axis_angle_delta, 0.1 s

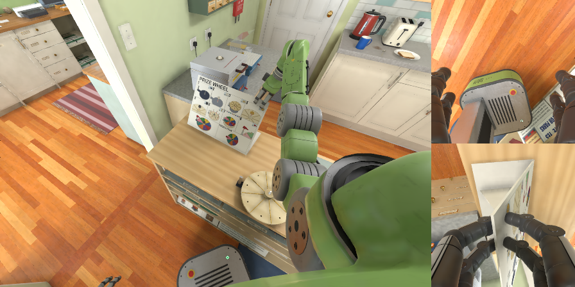R 643 -433 1102, 14 26 -96, -57 81 14, 0, tips 18 -6 145, 18 9 146, -18 6 146, -18 -8 147. L 166 425 682, 0 0 -100, 95 -30 0, 126, tips 18 74 147, 18 -74 147, -18 -74 147, -18 74 147. Base. Head -20 52. Camera 121 -10 1612, 57 -22 -79, -34 -94 1

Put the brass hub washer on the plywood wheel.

right position: -2.0 -2.3 0.0; rotation: -0.01 0.11 0.99 1.6; thumb: 0.0 0.8 -0.4; index: 0.0 -1.5 -0.7; middle: 0.0 -1.5 -0.7; ring: 0.0 1.8 -0.9
left position: 0.0 0.0 0.0
base: 0.0 0.0 0.0
